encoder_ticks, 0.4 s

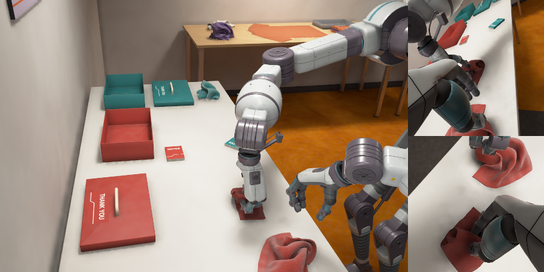R joints 103 4 -92 60 82 -81 -27, 780 97 47, -6 -59 -81, 8 80 -59, 12, tips 21 42 153, 30 75 155, 5 75 155. L joints 76 63 -55 103 95 -62 -37, 678 286 117, 1 0 -100, -40 92 0, 41, tips 22 -27 153, 29 -89 155, 6 -89 154. Torso joints 463. Base. Camera 1248 976 789, -30 -83 -47, -94 33 2
3222,2096,996,2728,2979,1129,1735,12,21,42,153,30,75,155,5,75,155,2908,2763,1423,3223,3123,1347,1627,41,22,-27,153,29,-89,155,6,-89,154,463,0,0,2048

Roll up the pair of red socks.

3216,2108,1010,2743,2981,1148,1735,19,21,38,153,30,79,154,5,78,155,2908,2763,1423,3223,3123,1347,1628,41,22,-27,153,29,-88,155,6,-89,154,463,0,0,2048
